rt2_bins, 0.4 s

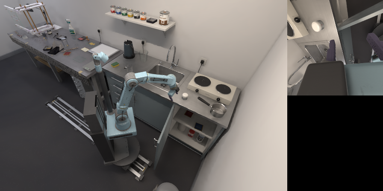R 586 17 604, 41 1 -91, -73 -60 -33, 72. Base. Camera 119 -849 1558, 13 68 -72, 98 -19 -1

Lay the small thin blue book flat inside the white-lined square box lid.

0 128 128 128 128 128 128 1 181 73 107
